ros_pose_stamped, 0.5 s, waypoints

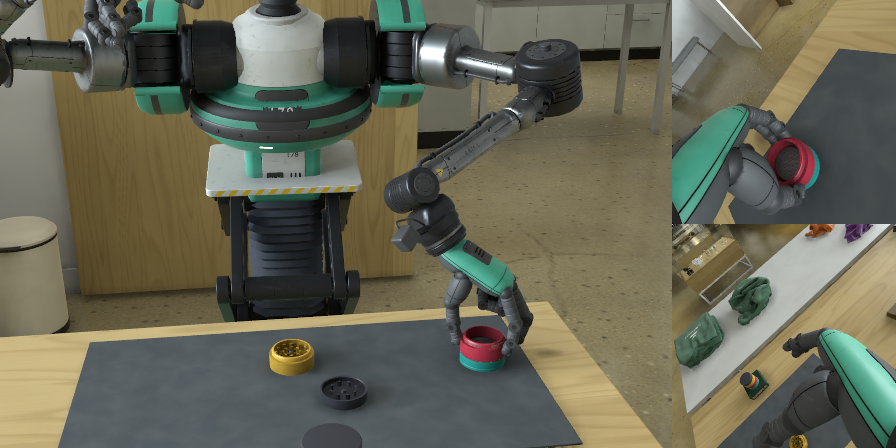R 490 -151 456, 55 65 -52, 65 -73 -22, 96, tips 15 -12 123, 24 105 124, 6 106 125, -10 40 66, -22 39 60. L 550 251 33, 1 1 -100, -40 -92 -1, 52, tips 15 -14 124, 24 -80 125, 6 -81 125, -10 -40 61, -21 -39 55. Camera 1527 -17 590, -93 7 -36, 8 100 -1
right_pose: {position: {x: 0.4898, y: -0.1511, z: 0.4557}, orientation: {x: -0.833, y: -0.260, z: -0.412, w: 0.263}}
right_gripper: {position: 0.0960}
right_thumb: {thumb_x: 0.0150, thumb_y: -0.0123, thumb_z: 0.1230}
right_index: {index_x: 0.0237, index_y: 0.1054, index_z: 0.1243}
right_middle: {middle_x: 0.0061, middle_y: 0.1063, middle_z: 0.1253}
right_ring: {ring_x: -0.0097, ring_y: 0.0399, ring_z: 0.0663}
right_little: {little_x: -0.0216, little_y: 0.0394, little_z: 0.0600}
left_pose: {position: {x: 0.5498, y: 0.2510, z: 0.0329}, orientation: {x: -0.979, y: 0.202, z: -0.003, w: 0.004}}
left_gripper: {position: 0.0517}
left_thumb: {thumb_x: 0.0149, thumb_y: -0.0139, thumb_z: 0.1242}
left_index: {index_x: 0.0241, index_y: -0.0803, index_z: 0.1252}
left_middle: {middle_x: 0.0059, middle_y: -0.0810, middle_z: 0.1247}
left_ring: {ring_x: -0.0095, ring_y: -0.0399, ring_z: 0.0614}
left_little: {little_x: -0.0205, little_y: -0.0391, little_z: 0.0554}

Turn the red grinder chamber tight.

right_pose: {position: {x: 0.4915, y: -0.1505, z: 0.4551}, orientation: {x: -0.833, y: -0.260, z: -0.411, w: 0.263}}
right_thumb: {thumb_x: 0.0149, thumb_y: -0.0120, thumb_z: 0.1231}
right_index: {index_x: 0.0238, index_y: 0.1054, index_z: 0.1243}
right_middle: {middle_x: 0.0054, middle_y: 0.1063, middle_z: 0.1253}
right_ring: {ring_x: -0.0097, ring_y: 0.0402, ring_z: 0.0660}
right_little: {little_x: -0.0215, little_y: 0.0394, little_z: 0.0599}
left_pose: {position: {x: 0.5506, y: 0.2495, z: 0.0240}, orientation: {x: -0.744, y: 0.668, z: 0.001, w: -0.001}}
left_gripper: {position: 0.0370}
left_thumb: {thumb_x: 0.0181, thumb_y: -0.0481, thumb_z: 0.1151}
left_index: {index_x: 0.0220, index_y: -0.0637, index_z: 0.1226}
left_middle: {middle_x: 0.0058, middle_y: -0.0649, middle_z: 0.1211}
left_ring: {ring_x: -0.0095, ring_y: -0.0404, ring_z: 0.0580}
left_little: {little_x: -0.0209, little_y: -0.0402, little_z: 0.0521}
